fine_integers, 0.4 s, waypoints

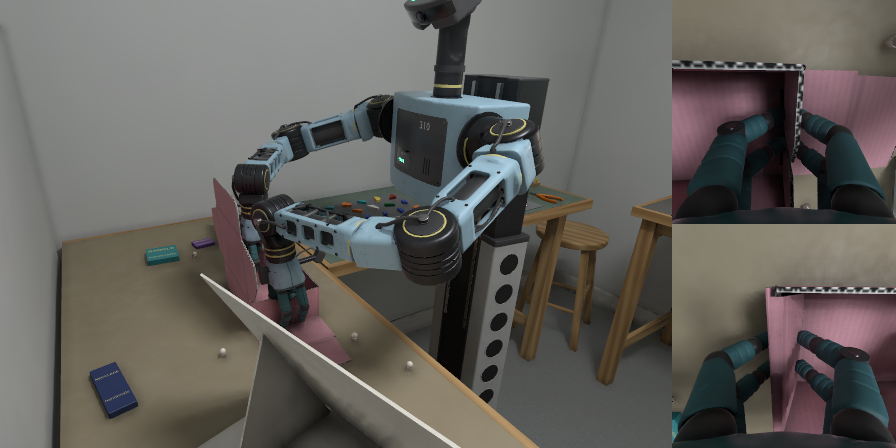R 468 -107 36, 0 1 -100, -10 100 1, 20, tips 19 -16 129, 19 20 130, -19 19 130, -19 -16 129. L 447 95 18, -10 7 -99, -9 99 8, 0, tips 19 9 131, 19 -4 129, -19 -5 128, -19 8 130. Base. Camera 658 822 521, -36 -86 -37, -92 39 1
46784,-10699,3573,-1508,31339,84,2013,1864,-1626,12903,1857,2007,12995,-1857,1923,12993,-1857,-1644,12924,44701,9507,1766,1358,-30419,-1098,0,1905,941,13068,1857,-449,12926,-1857,-479,12840,-1857,841,12971,0,0,0

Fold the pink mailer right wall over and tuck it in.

46977,-11096,3648,-1521,31366,52,404,1864,-961,12713,1857,94,12319,-1857,211,12292,-1857,-297,12419,44887,9627,807,1349,-30211,-1002,0,1878,-81,12615,1857,652,12368,-1857,775,12263,-1857,-860,12261,4,-6,-2
